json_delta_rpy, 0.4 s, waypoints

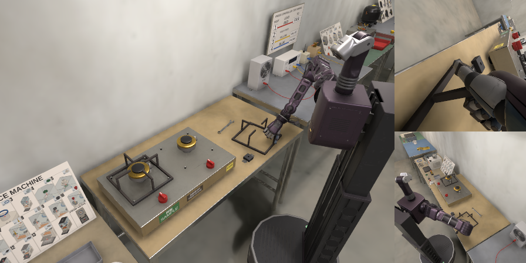R 263 -290 33, 31 -11 -94, 36 93 1, 0, tips 55 79 67, 19 42 55, 5 41 60, -10 38 59, -25 48 71. Base. Camera 308 1012 1030, 23 -76 -61, -96 -29 0

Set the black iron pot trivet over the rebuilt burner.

{"arm": {"position": {"x": 5.3, "y": -0.6, "z": 11.2}, "rotation": {"roll": -0.4, "pitch": -0.3, "yaw": -0.2}, "thumb": {"thumb_x": -0.7, "thumb_y": 0.7, "thumb_z": -0.1}, "index": {"index_x": 0.0, "index_y": 0.2, "index_z": -1.5}, "middle": {"middle_x": 0.0, "middle_y": -0.2, "middle_z": -2.9}, "ring": {"ring_x": 0.0, "ring_y": -0.1, "ring_z": -3.2}, "little": {"little_x": -0.3, "little_y": -0.8, "little_z": -0.8}}, "base": {"forward": 0.1, "left": -0.1, "turn_left": 0.0}}
